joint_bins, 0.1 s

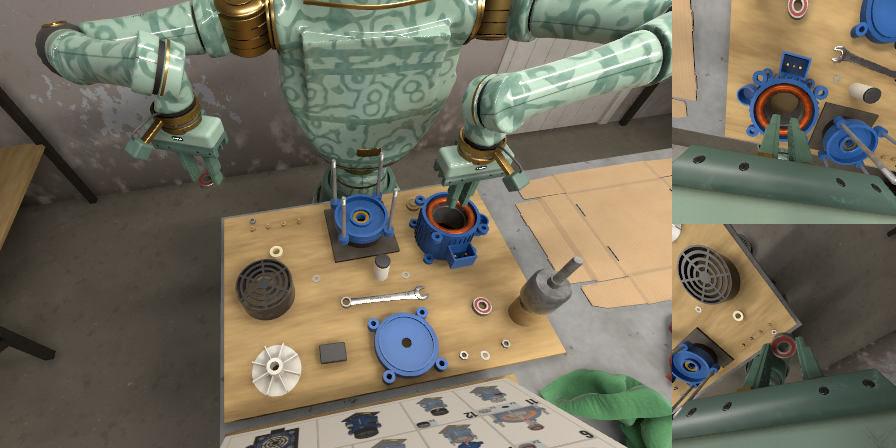R joints 87 81 -63 138 -126 127 29, 332 -327 1014, 0 0 -100, -30 -95 1, 33. L joints 118 38 -108 125 -109 91 -115, 389 133 966, 0 0 -100, 13 -99 0, 13. Torso joints 286. Base. Camera 800 -112 1483, -59 2 -81, 7 100 -2

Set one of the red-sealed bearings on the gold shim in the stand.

143 125 114 125 133 127 119 53 128 128 128 128 128 128 128 29 127 128 128 128
